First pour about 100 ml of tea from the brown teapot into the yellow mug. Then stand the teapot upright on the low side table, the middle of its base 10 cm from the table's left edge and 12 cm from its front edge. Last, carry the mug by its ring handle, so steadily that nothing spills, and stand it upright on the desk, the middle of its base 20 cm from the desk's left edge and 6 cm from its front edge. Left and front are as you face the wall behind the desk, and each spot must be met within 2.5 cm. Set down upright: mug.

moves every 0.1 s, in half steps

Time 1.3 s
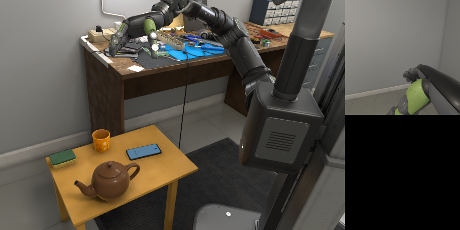C532 R478558412497568427401491495084t516498613i525600610m507602614r489602610l471598591e559565494

R499502503
hold
R497502504r499492502l500498501
Rr498467499l501481506
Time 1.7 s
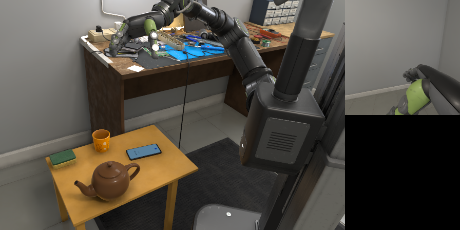C532 R478558412497568427401491495084t516498613i525600610m507602614r488596612l471596592e559565494

R497504504i501500500r499447479l502457498
Rr500456457l503451476
Rr501479457l503468463
Rr501498474l501490471
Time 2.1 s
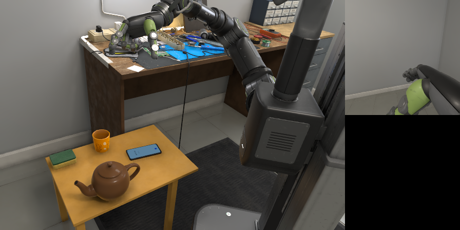C532 R478558412497568427401491495084t516498613i526600610m507602614r488545569l474544566e559565494

Rr500501491
Rr500500497l500500495
R498506501
R498514501e499508498
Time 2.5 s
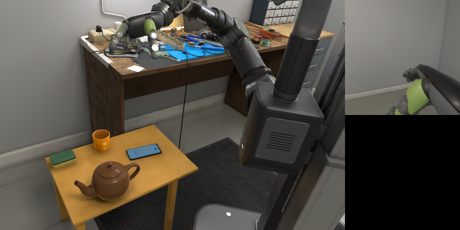C532 R478558412497568427401491495084t516498613i526600610m507602614r488546564l474544558e559565494

R498526501e499522498
R499538503e501536497
R499548503e502544499
R499558503e503550501
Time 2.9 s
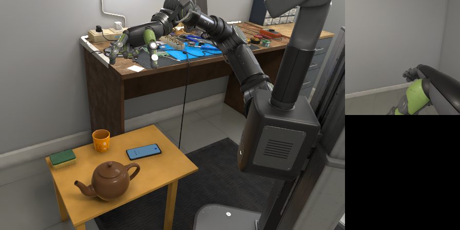C532 R478565412497568427401491495084t516498613i526600610m507602614r488546564l474544558e559571494

R497564504e502552504
R497560504e501550502
R498554501e500546500
R500548500e501544497
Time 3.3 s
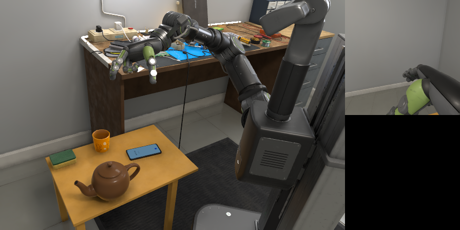C532 R478576412497568427401491495084t516498613i526600610m507602614r488546564l474544558e559581494

R498552501e502546499
R499550503e499546498
R499550503e500546500
R499546503e500544500
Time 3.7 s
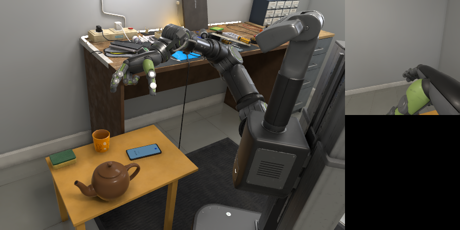C532 R478585412497568427401491495084t516498613i526600610m507602614r488546564l474544558e559590494

R499546503e499542498
R497546504e501542497
R499550503e502546499
R498554501e500548500
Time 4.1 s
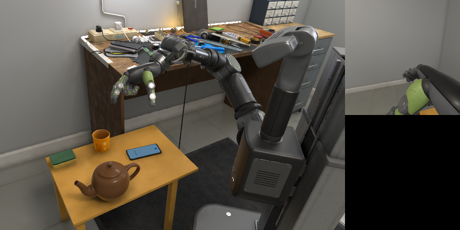C532 R478594412497568427401491495084t516498613i526600610m507602614r488546564l474544558e559599494

R498550501e500546500
R498546501e499542498
R499544503e501542497
R499548503e501544497
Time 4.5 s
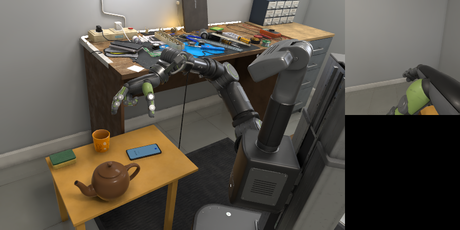C532 R478602412497568427401491495084t516498613i526600610m507602614r488546564l474544558e559607494

R499544503e500544496
R498534501e498536496
R498520501e498522496
hold
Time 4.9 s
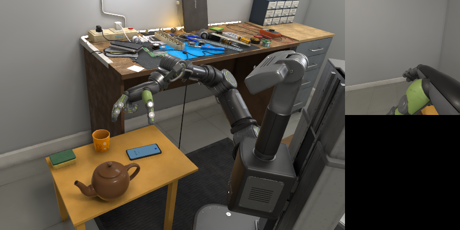C532 R478608412497568427401491495084t516498613i526600610m507602614r488546564l474544558e559615494

hold
R499504503
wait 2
R478502514500508504500
R454500529499516512500
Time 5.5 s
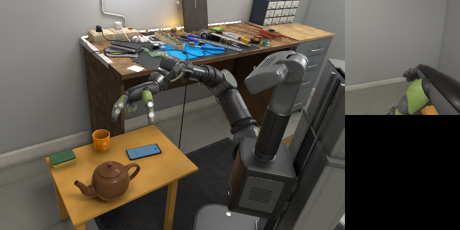C532 R477608413496568427401490497084t516498613i526600610m507602614r488546564l474544558e559615494

R428498544499524519500
R415500553500528522500
R409498559502530526500
R410494561504530529500
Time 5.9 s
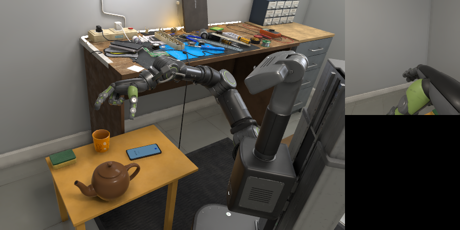C532 R462607422474566430404477513084t516498613i526600610m507602614r488546564l474544558e557615493

R413492563506528533500
R417490566507526535500
R423492565510524537500
R430492564513520538500
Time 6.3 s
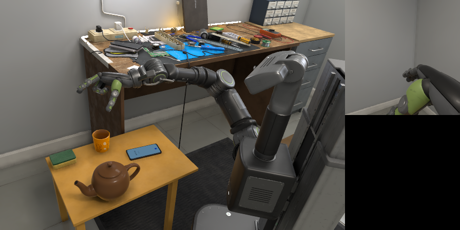C532 R445604434449561439415456527084t516498613i526600610m507602614r488546564l474544558e555614491

R437494557518514538500
R444496552522510534500
R452504546526504532500
R458510540529500530500
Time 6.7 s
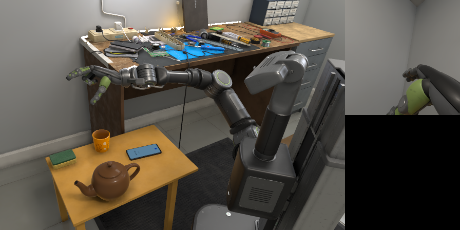C532 R434603444432554451429434525084t516498613i526600610m507602614r488546564l474544558e552615490

R466520534534494525500
R470530525535490520500
R479540520537488515500
R482548518539486509500e498454462
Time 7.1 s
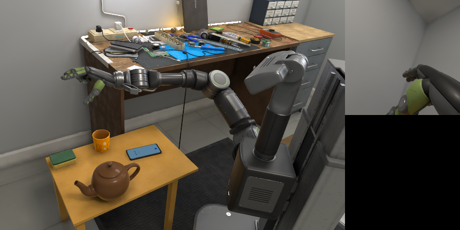C532 R428607449427554459439421504084t516498613i526600610m507602614r488546564l474544558e550613488

R488556520539486502500
R493564522538486496500
R497570524537486490500
R500574527538486487500
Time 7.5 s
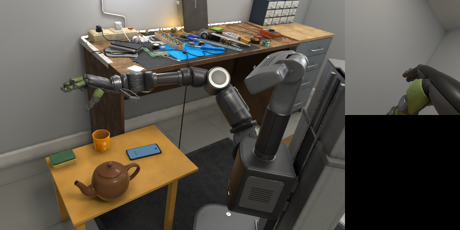C532 R427619453430564468440423478084t516498613i526600610m507602614r488546564l474544558e549607481

R502578530538488482500
R506580533537490481500
R507580539536492479500
R511578544535494477500
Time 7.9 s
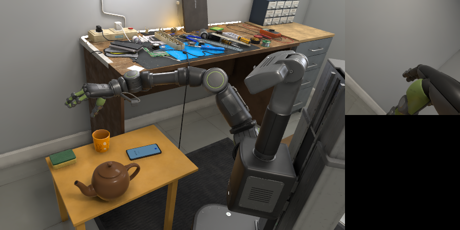C532 R428633459441578481434439455084t516498613i526600610m507602614r488546564l474544558e546605476

R515578551534496473500
R518574556534498473500
R520570560533500472500
R522566563533502472500
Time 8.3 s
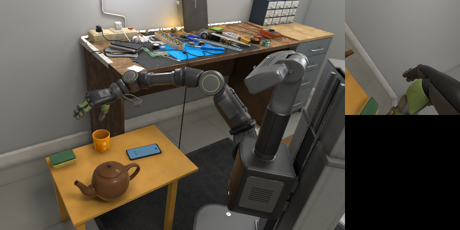C532 R432647470455589499427463443084t516498613i526600610m507602614r488546564l474544558e542604472

R525562566533504472500
R527558569531506473500e483500471
R526558568529508474500
R522558563525508478500
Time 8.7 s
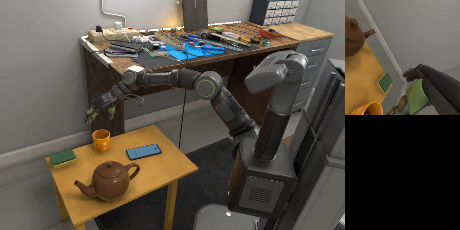C532 R437658483472594519420488441084t516498613i526600610m507602614r488546564l474544558e539605467

R511564551519504484500
R500564538511502490500
R492558524
R491546518
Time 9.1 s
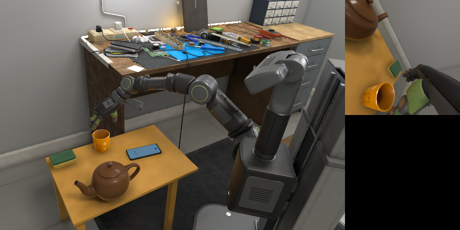C532 R439669491481594528419500442084t516498613i526600610m507602614r488546564l474544558e535610467

R494528510
R496514505
hold
hold
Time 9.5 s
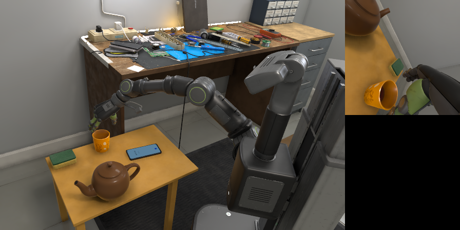C532 R438673492480594528419500442084t516498613i526600610m507602614r488546564l474544558e534612468

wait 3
R498506501
hold
hold
R499504503
hold
hold
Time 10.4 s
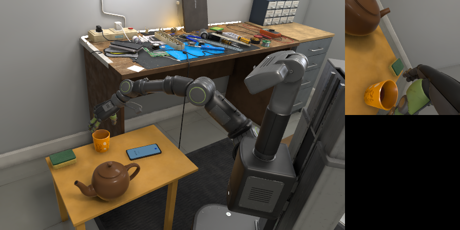C532 R438673492480594528419500442084t516498613i526600610m507602614r488546564l474544558e534612469

R497522499
R495540496
R494554497
R492552502
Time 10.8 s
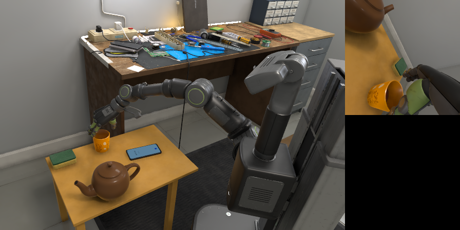C532 R437679491480594528419500442084t516498613i526600610m507602614r488546564l474544558e533614469

R491550509
R490548512
R492540511
R493530508
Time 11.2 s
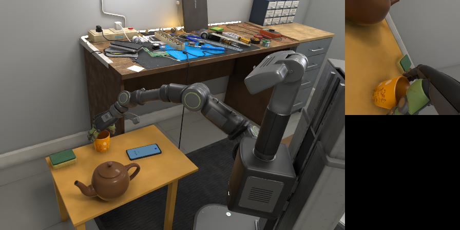C532 R436687493480594528419500442084t516498613i526600610m507602614r488546564l474544558e531619471

R497518506
hold
hold
hold
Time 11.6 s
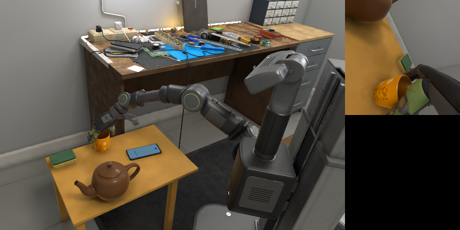C532 R436688494480594528419500442084t516498613i526601610m507602614r488546564l474544558e530621471

Rt500505500m500495500
hold
Rt500505500m500495500
Rt500504500m500495500
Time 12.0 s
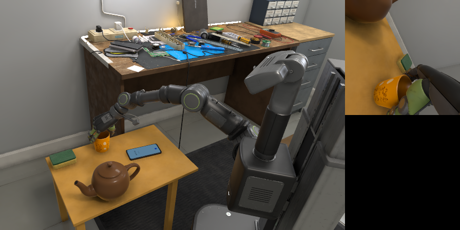C532 R436688494480594528419500442079t516503613i526601610m506597614r488546564l474544558e530621471

Rt500504500m500495500
Rt500504500m500495500
Rt500504500m500495500
Rt500504500m501500500
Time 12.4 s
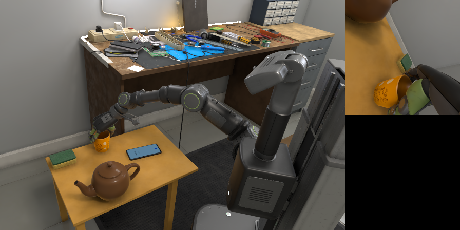C532 R435688494480594528419500442073t516507613i526601610m506593614r488546564l474544558e530621471

Rt499500500m500499500
Rt500514499i499493502m500492500r500500498l500500499
Rt502529496i499487503m500484499l500500498
Rt503540491i499483503m500479498r500500497l501500498
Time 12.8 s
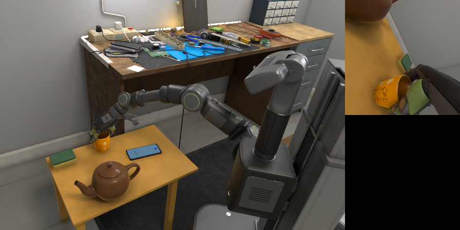C532 R436688494480594528419500442068t516510613i526596611m507592614r488546562l474544557e530621471

Rl501500498
Rt504540490i499486503m500477498r500500498l501500498
Rr500500498
Rr500500498l500500498
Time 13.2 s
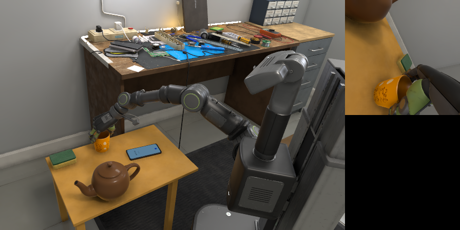C532 R435688494480594528419500442068t515510614i526596611m507591614r488546560l475544554e530621471

hold
Rt505541489m500479497r500500498l500500498
Re507498510
Re512502523
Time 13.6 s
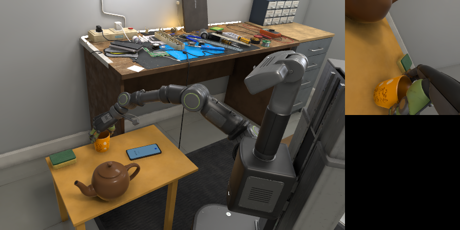C532 R435688494480594528419500442068t515509613i527596611m507590614r488546558l475544552e530621472

Rt506541489r500501498l500501499e517506532
R500504500e517508532
Re517510532
Re515514533
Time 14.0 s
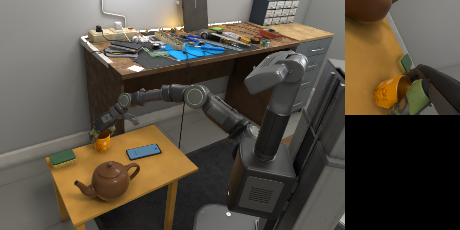C532 R436688493480594528419500442068t516509613i526596611m506590614r488547556l474545551e533622478

Re516516530
Re514516527
Re514520527
Re514522527
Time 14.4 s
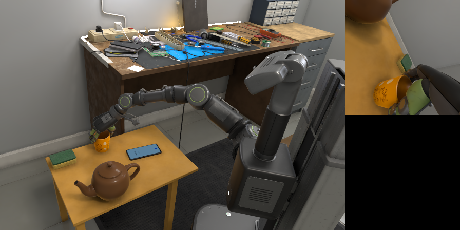C532 R435688493480594528419500442068t516509613i526596611m506590614r488547556l474545551e536626483

Re514526527
Re512526523
R498504501500502500500e509522518
R499504498500510500500e510504511
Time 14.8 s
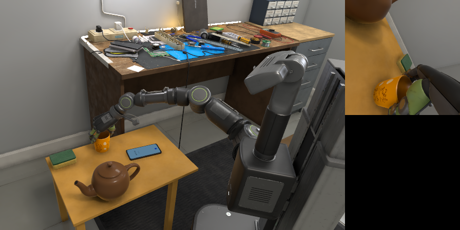C532 R436688493481594528418500443068t516509613i526596611m506590614r488547556l474545551e538631487

R502504495500518500500t506541490i498487503r500501499l500501499
R504504487500528500500
R504504482500536500500
R505504479498540501500
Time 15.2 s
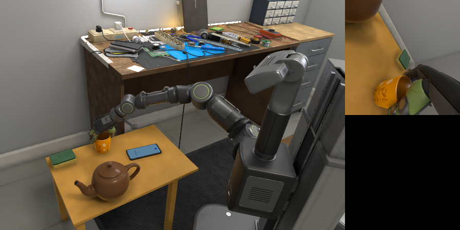C532 R436688491486594531409500460068t517509613i526596611m506590614r488548555l474546550e539626487

R506504481498542501500
R506504481500542500500
R506504481500542500500
R506504481500542500500
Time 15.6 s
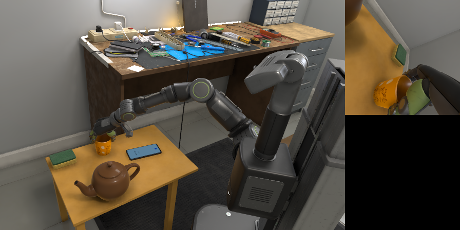C532 R438688487495594534401500486068t517509613i526596611m506590614r488548555l474546550e536616477

R505504484500542500500
R505504484500542500500
R505504484500542500500
R506504481500542500500
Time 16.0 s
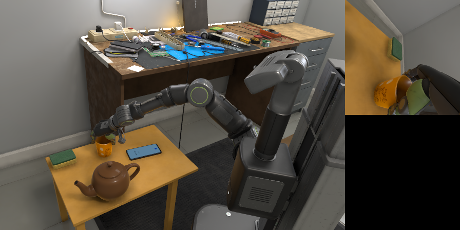C532 R440688484504594534401500513068t517509613i526596611m506589614r488548555l474546550e532611463

R505504479500542500500
R504504482500542500500
R504504482500542500500
R504504482500540500500t504542490i498488502m500481498
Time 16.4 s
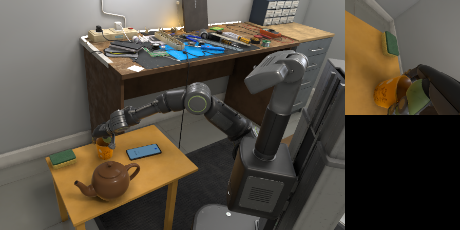C532 R441688481513594532408500539068t517509613i526596611m506589614r488548555l474546550e529611453

R506504481498540501500e488514472
R507504483498542501500e488518481
R505504484500542500500e486522482
R504504482499538498500
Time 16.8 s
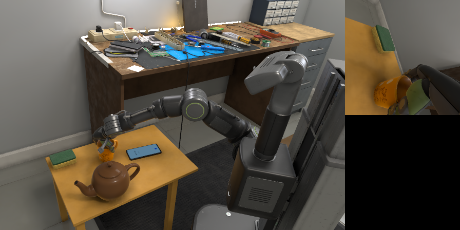C532 R442688477521594527422499563068t517508613i526596611m505589614r488548555l474546550e526614448

R503504485499534498500
R505504488500530500500
R504504491500526500500
R503504492500520500500
